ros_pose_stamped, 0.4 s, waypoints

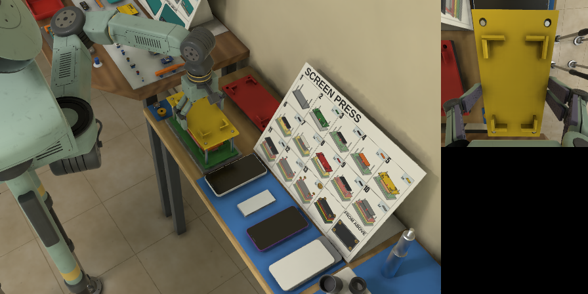R 587 46 97, 0 0 -100, -100 0 0, 109. Camera 154 -799 1099, 32 55 -77, 86 -51 -1
pose: {position: {x: 0.5869, y: 0.0460, z: 0.0972}, orientation: {x: 0.708, y: -0.706, z: 0.000, w: 0.001}}
gripper: {position: 0.1095}

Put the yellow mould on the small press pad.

pose: {position: {x: 0.5869, y: 0.0460, z: 0.0848}, orientation: {x: 0.708, y: -0.706, z: 0.000, w: 0.001}}
gripper: {position: 0.0979}
